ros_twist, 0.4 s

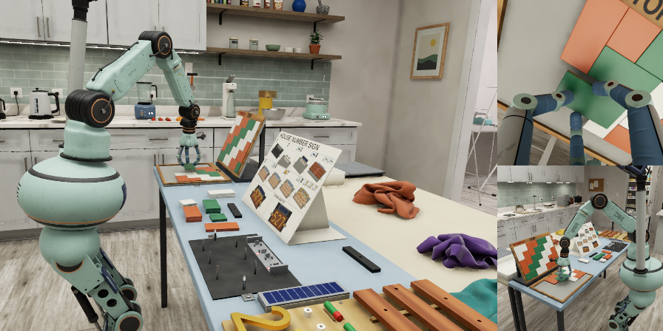R 407 333 859, 2 14 -99, -11 -98 -14, 35, tips 0 -18 142, 29 10 146, -28 9 146. Base. Camera -56 -1372 1232, 41 89 -21, 91 -41 3

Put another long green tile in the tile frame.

twist: {linear: {x: 0.006, y: 0.052, z: -0.017}, angular: {x: 0.00, y: 0.00, z: 0.00}}
gripper: {position: 0.020}
thumb: {thumb_x: 0.000, thumb_y: 0.000, thumb_z: 0.000}
index: {index_x: 0.000, index_y: 0.000, index_z: 0.000}
middle: {middle_x: 0.000, middle_y: 0.000, middle_z: 0.000}
cmd_vel: {linear: {x: 0.000, y: 0.000}, angular: {z: 0.000}}
